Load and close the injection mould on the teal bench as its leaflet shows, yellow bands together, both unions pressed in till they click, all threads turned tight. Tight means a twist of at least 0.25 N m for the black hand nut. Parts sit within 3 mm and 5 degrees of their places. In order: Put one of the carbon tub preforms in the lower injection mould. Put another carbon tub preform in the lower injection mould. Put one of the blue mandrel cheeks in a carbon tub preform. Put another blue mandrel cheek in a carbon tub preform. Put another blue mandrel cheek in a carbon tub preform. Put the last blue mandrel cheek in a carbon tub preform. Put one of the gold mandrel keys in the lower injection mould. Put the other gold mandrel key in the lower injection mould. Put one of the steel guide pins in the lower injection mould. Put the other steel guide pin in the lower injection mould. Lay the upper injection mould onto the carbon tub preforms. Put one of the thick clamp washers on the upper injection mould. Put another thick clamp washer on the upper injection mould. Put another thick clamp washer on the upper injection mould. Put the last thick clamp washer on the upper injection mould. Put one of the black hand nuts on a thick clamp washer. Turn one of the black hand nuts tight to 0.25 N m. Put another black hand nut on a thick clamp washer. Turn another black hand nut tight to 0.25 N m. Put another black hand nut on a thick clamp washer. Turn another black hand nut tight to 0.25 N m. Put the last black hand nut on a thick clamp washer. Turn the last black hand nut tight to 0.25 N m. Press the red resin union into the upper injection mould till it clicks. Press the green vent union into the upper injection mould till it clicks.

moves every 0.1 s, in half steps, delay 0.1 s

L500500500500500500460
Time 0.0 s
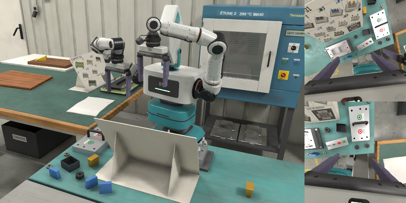C522 R455626588500600500419500558128e420571653 L501597546500600500419500558128e572550552

R490496504500502500500 L492510500500496500460
R474490509500504500500 L478524497500488500460
R451490516500508500500 L464546496500476500500
R431496525500514500500 L456566496500464500500e471514483
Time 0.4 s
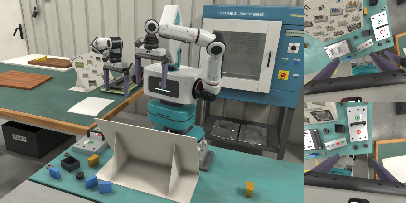C522 R451624589500600500420500560128e419572654 L497600546500600500415500553120e571551551

R418502530500518500500 L452582496500454500461e465518478
R412504530500522500500 L450586496500446500500e461520478
R408504532502524500500 L450588496500440502500
R406506531502524502500e488528539 L450588496500434502500
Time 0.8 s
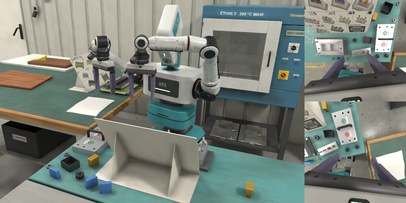C522 R433624595501600500430501571128e415579664 L487618545501600500402501518088e563554548

R406510531500524502500e492528538 L452588494500432502500
R408510532500524502500e492528534 L450588494500430502500e448526493
R414512530502522502500e493526526 L450588496500430500500e444530491
R423514524502518502500e493522520 L450588494500432500500e442534489
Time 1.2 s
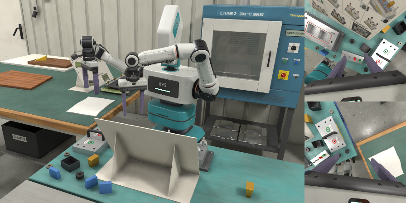C522 R413626603501600500444501583128e412585672 L476638544501600501406501467071e552558547

R441514521500512502500 L452588494498436502500e447542485
R461516514500506502500 L452588494498440502500e449550483
R480512507 L456584496500448502500e451552482
L460578496500458502500e457552482
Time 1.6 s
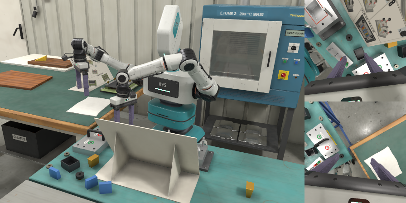C522 R402630607500600500450500587128e411590676 L466657543501600500431501428071e539568545

L470564497500472502500e467544486
R500500500500502500500 L482546497500482502500e481534487
L490526500498490502500e493522488
R500500500500500500500 Le498510492
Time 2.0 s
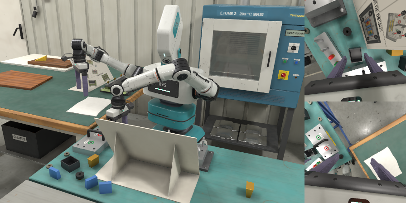C522 R401630607500600500451500587128e411590676 L460670542500600501447501415071e531578541

L500500500
hold
hold
L500508498
L500520498
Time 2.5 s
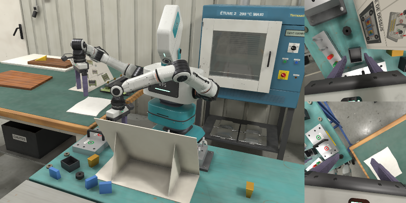C522 R401630607500600500451500587128e411590676 L460670542500600500447500415071e531579540

L500526498
L500524500
L500514500
hold
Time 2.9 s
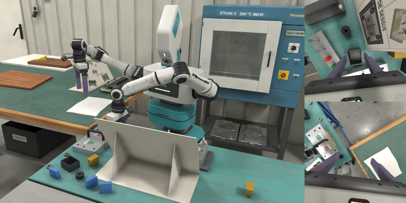C522 R401630607500600500451500587128e411590676 L460675542500600500447500415071e530581539

L500500500
hold
L500500500502500500476
hold
L500500500500500500500
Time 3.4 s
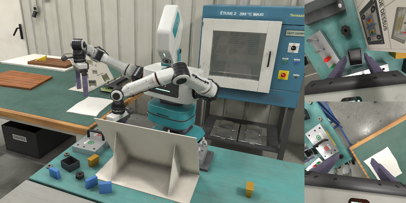C522 R401630607500600500451500587128e411590676 L460676542500600501447500415071e530582539

hold
hold
hold
hold
L500490500500500500492
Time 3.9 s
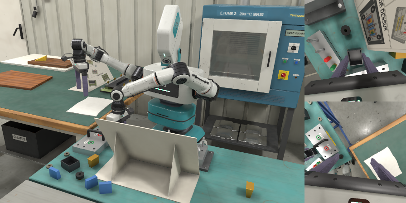C522 R401630607500600500451500587128e411590676 L460676542500600500447500415054e530582539

L502476500
L510458498
L522444495498498500500e528462507
L545436490498496498500
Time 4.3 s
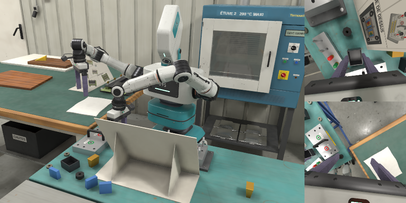C522 R401630607500600500451500587128e411590676 L461669542500600500447500415054e532579539

L569436489498494498500
L585442486496494498500
L593450485496494496500
L597458483496494496500e588458498
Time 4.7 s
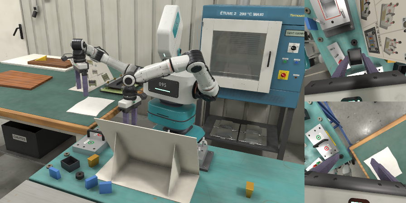C522 R401630607500600500451500587128e411590676 L477656539500600497451497413054e546568539

L599462481496494496500e592462503
L601464483496494496500e597480491
L601464483496492496500e599498479
L601468481496492496500e603514475
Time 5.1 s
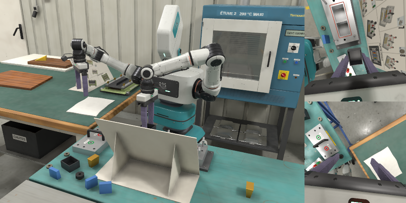C522 R401630607500600500451500587128e411590676 L498648535502600494455495411054e567561538

L603474481496494496500e603528473
L601494483496494496500e598538471
L597522483496494496500e590552468
L575552486496494498500e565550473
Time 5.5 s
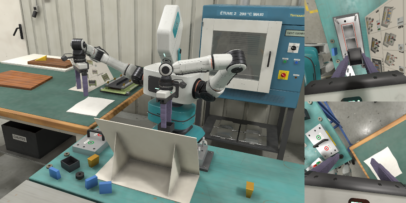C522 R401630607500600500451500587128e411590676 L520644531503600491459493409054e590566532

L547572490496494498500e533536480
L522568495e507522484
L508552498e497516488
L502530500e496508494
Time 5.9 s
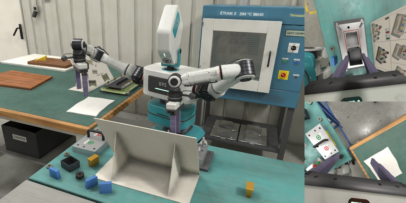C522 R401630607500600500451500587128e411590676 L529658530505599489462492408054e599574527

hold
hold
L500500500
hold
L500502500
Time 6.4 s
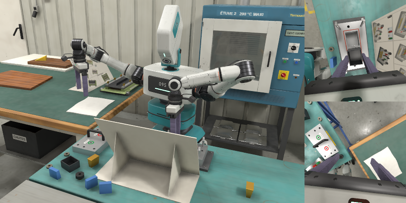C522 R401630607500600500451500587128e411590676 L529661530505599489462492408054e598575526

L500506500
L500512500
L498508502
L498504504
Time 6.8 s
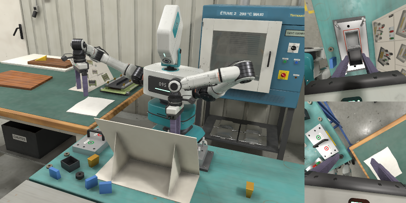C522 R401630607500600500451500587128e411590676 L529662530505599489462492408054e598576526

L498504504
L500510502504500500500e501518488
L500516496514500505500e523544479
L502520494524498509500e539554480
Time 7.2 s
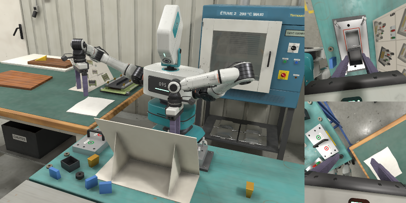C522 R401630607500600500451500587128e411590676 L529664530504599491462493408054e597577525

L502520496518500509500
L500520498
L500518500
L500514500
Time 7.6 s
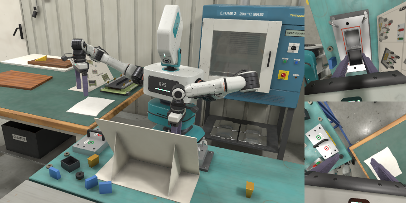C522 R401630607500600500451500587128e411590676 L529669529500600501462501407054e603585522

hold
hold
hold
L500500500500498500510
hold
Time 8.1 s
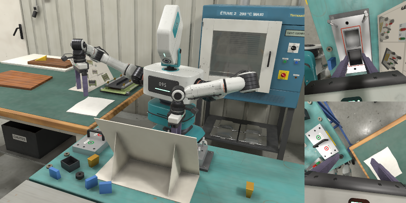C522 R401630607500600500451500587128e411590676 L529670529500600501462501407054e602586521

hold
hold
hold
hold
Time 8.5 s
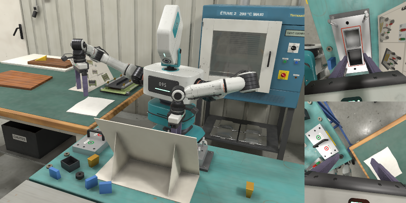C522 R401630607500600500451500587128e411590676 L529670529500600501463500407064e602586521

L500498500
L500486500
L502470500
L512454495
L527446489
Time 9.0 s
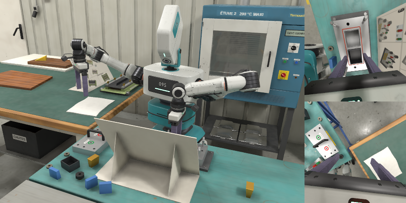C522 R401630607500600500451500587128e411590676 L530665529500600501463500407064e603585522

L551448478e555508523
L574456470
L586468464
L592482460e575572522
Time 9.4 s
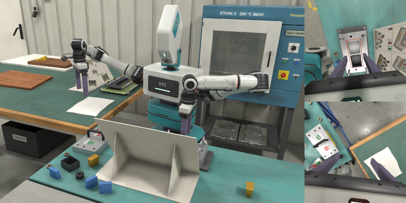C522 R401630607500600500451500587128e411590676 L542655524499600501463500407064e616588527

L594490461
L594494463
L588498464
L576502468
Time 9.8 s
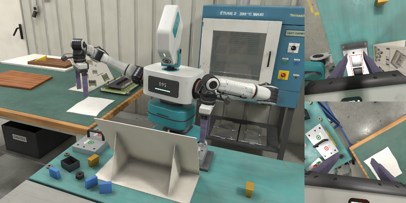C522 R401630607500600500451500587128e411590676 L562652516499600501463500407064e632604532

L553508477
L535512484498500496500
hold
L504502498
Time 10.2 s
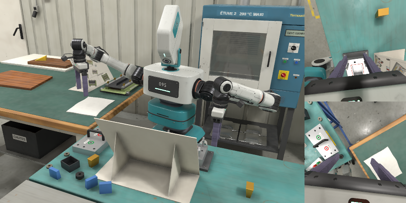C522 R401630607500600500451500587128e411590676 L573654511500600501463500407064e637614537

L500500500
hold
B500500501
B499500506
B499500516
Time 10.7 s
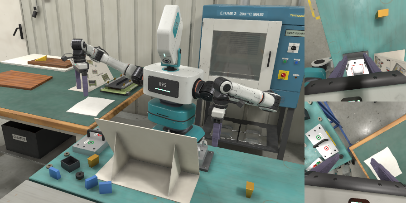C522 R401630606500600500451500587128e411590676 L573654511500600500463500407064e638614537

B498500527
R502500496 L502502500 B497500538
B496500547
L502500500 B495500556
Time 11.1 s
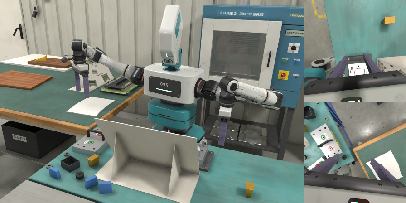C522 R404630597500600500444500583128e408590667 L583654515500600500470500405064e645614546

L502500500 B495500563
B494499569
R500500498 B494499573
B494500577
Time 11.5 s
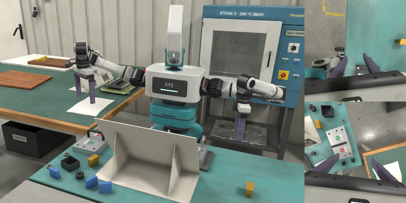C522 R414630574500600500430500571128e405590644 L605654528500600500488500401064e661615570

B494500578
L502500500 B493499578
B493499577
B494500574
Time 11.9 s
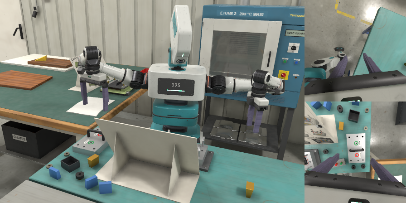C522 R433630549500600501415500553128e408590615 L629654549500600500512500401064e673615603

B495500569
B495500563
B495500556
R498500502 B496500548
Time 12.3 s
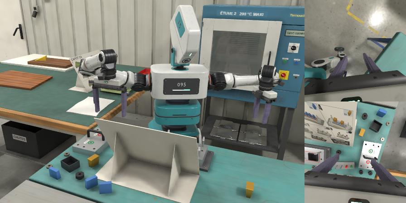C522 R454630531500600501406500533128e416590590 L646654573500600500533500406064e678615635

L498500498 B497499539
R498500500 B498499528
B499500517
R498500502 L500500498 B499501507
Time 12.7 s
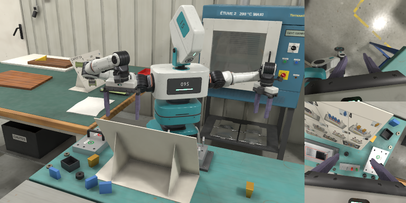C522 R467630524500600500402500522128e422590577 L653654588500600500544500410064e677615653

L500500498
hold
hold
hold
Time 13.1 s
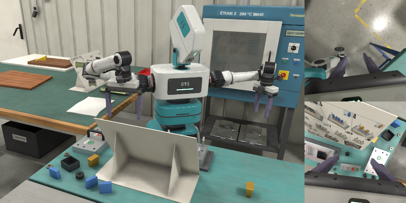C522 R469630523500600500402500520128e423590576 L654654589500600500545500411064e677614655

hold
hold
R482494501500508500460
R458490504500518500460
R434498507500530500460
